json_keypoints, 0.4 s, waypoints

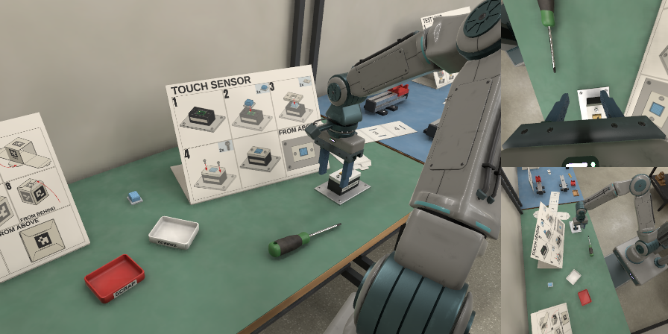R 356 -403 88, 0 1 -100, 96 -26 0, 59. Base. Camera 29 373 636, 50 -67 -54, -79 -61 2
{"arm": {"points": [355.8, -404.6, 207.9, 317.5, -393.0, 88.0, 394.1, -413.9, 87.8]}, "base": [0.0, 0.0, 0.000]}

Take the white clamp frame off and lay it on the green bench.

{"arm": {"points": [358.2, -486.7, 205.5, 319.7, -477.2, 85.4, 396.9, -496.0, 85.5]}, "base": [0.0, -0.1, 0.000]}
